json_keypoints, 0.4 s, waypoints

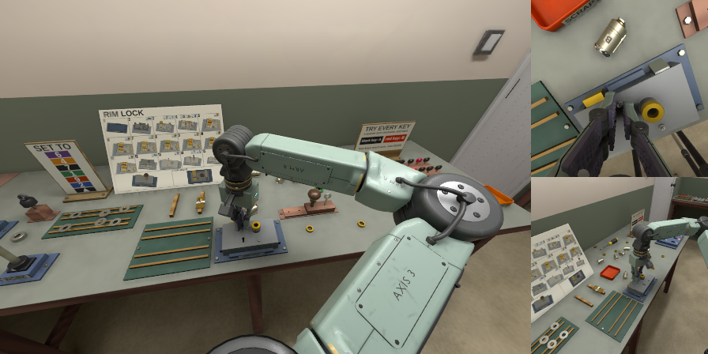R 595 -8 54, 0 0 -100, -47 -88 0, 8. Base. Camera 241 -14 490, 78 -13 -61, -16 -99 0
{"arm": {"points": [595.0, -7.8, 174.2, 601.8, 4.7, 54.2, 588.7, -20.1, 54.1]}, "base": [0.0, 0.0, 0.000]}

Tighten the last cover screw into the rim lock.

{"arm": {"points": [600.2, -3.9, 174.1, 613.0, -2.9, 54.1, 587.7, -5.4, 54.1]}, "base": [0.0, -0.1, 0.000]}
